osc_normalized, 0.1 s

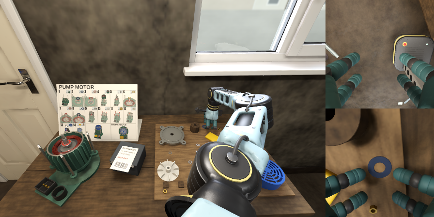R 155 -760 13, 0 0 -100, 34 -94 0, 32, tips 19 -24 109, 19 24 109, -19 25 109, -19 -25 109. L 303 399 242, 0 0 -100, 0 -100 0, 56, tips 19 36 131, 19 -36 131, -19 -37 131, -19 36 131. Base. Head -62 34. Camera 93 -79 578, 39 -72 -57, -88 -47 0

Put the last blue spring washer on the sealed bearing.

[0.002, -0.001, -0.009, 0.000, 0.000, 0.000, 0.43, 0.000, 0.000, 0.000, 0.000, 0.000, 0.000, 0.000, 0.000, 0.000, 0.000, 0.000, 0.000, 0.000, 0.000, 0.000, 0.000, 0.000, 0.000, -0.01, 0.000, 0.000, 0.000, 0.000, 0.000, 0.000, 0.000, 0.000, 0.000, 0.000, 0.000, 0.000, 0.000, 0.000, 0.000, 0.000, 0.000]
